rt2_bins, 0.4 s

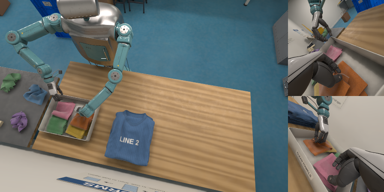R 508 -191 891, 11 15 -98, 93 33 15, 29, tips 15 25 124, 21 69 125, 4 69 125. L 590 0 845, 5 -2 -100, 12 99 -2, 3, tips 17 -39 122, 22 -57 124, 4 -59 124. Base. Camera 803 521 1982, -36 -8 -93, -20 98 -1

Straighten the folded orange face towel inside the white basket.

0 128 128 128 128 128 128 177 128 128 128 128 128 128 128 128 128 123 130 124 128 130 124 255 128 128 128 128 128 128 128 128 128 128 128 128
